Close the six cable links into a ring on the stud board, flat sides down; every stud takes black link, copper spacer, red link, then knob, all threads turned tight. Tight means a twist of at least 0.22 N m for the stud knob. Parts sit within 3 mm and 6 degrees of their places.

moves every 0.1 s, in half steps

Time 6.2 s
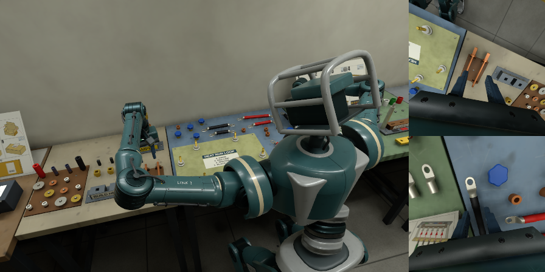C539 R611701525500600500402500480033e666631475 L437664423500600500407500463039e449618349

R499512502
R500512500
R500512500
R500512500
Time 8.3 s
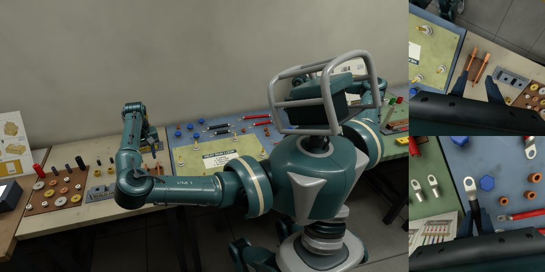C539 R607691520500600500401500483018e667628474 L437664423500600500407500463039e449618349

R416464425502522501500e473466506
R404482415500534500500e461470513
R401490414500544500500e449470518
R399492413499550502500e438468519
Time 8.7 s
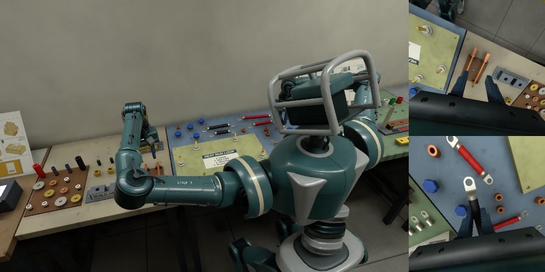C539 R586688502500600501400500510018e658622477 L437664423500600499407500463039e449618349

R399492411499552502500e428466518
R401492414500554500500e418464515
R399490413502554501500e407460510
R399490411501554502500e401462504
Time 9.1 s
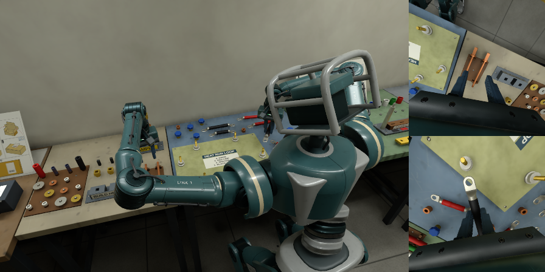C539 R565686483500600501412500547018e641614480 L437664423500600499407500463039e449618349

R399490411501554502500e395464495
R401492414499554502500e389468487
R399490413499554502500e385470478
R399490413499554502500e385472467
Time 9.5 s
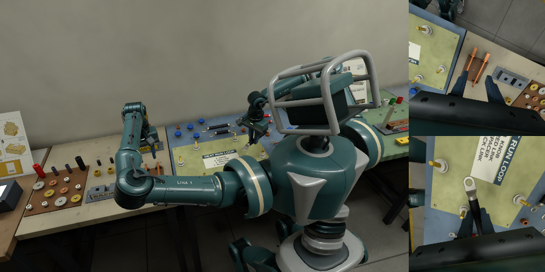C539 R543684464500600500436500577018e617606477 L437664423500600499407500463039e449618349

R399490413502554501500
R399490413502552501500
R399490411499550502500
R399492413499544502500
